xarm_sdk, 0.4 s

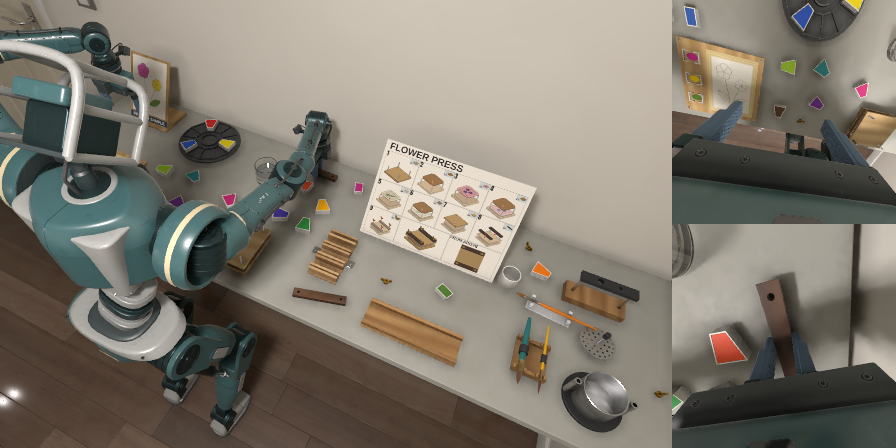R 647 -190 24, 1 0 -100, 100 0 1, 23. L 372 284 289, 0 0 -100, 0 -100 0, 110. Base. Camera -293 -651 1046, 58 23 -78, 42 -91 4
right.set_servo_cartesian([646.7, -190.4, 23.8, 179.7, 0.1, 90.1])
right.set_gripper_position(176)
left.set_servo_cartesian([372.2, 284.1, 289.3, 180.0, 0.0, 0.1])
left.set_gripper_position(850)
base.move(0.0, 0.0, 0.0)

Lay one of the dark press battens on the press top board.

right.set_servo_cartesian([637.5, -148.5, 105.1, 179.8, 0.2, 89.8])
right.set_gripper_position(3)
left.set_servo_cartesian([371.9, 284.0, 289.4, 180.0, 0.0, 0.1])
